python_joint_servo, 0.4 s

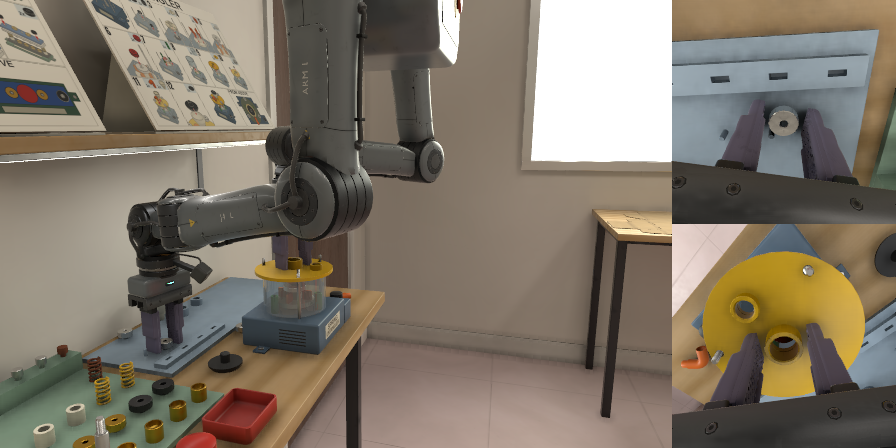R joints -8 17 -61 120 7 -102 88, 184 -3 145, 0 1 -100, 54 84 0, 42. L joints -7 2 -18 91 -1 -84 5, 370 139 24, 0 0 -100, 24 97 0, 36. Torso joints 579. Base. Camera -174 819 383, 31 -93 -19, -95 -31 -1
right.servo_j([-0.140, 0.292, -1.060, 2.100, 0.118, -1.774, 1.541])
right.gripper.move(0.042)
left.servo_j([-0.114, 0.040, -0.311, 1.588, -0.014, -1.465, 0.087])
left.gripper.move(0.036)
torso.move(0.579)
base.move(0.000, 0.000, 0.000)

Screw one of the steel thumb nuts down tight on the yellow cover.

right.servo_j([-0.141, 0.292, -1.059, 2.100, 0.118, -1.773, 1.540])
right.gripper.move(0.046)
left.servo_j([-0.113, 0.040, -0.309, 1.588, -0.027, -1.465, 0.075])
left.gripper.move(0.000)
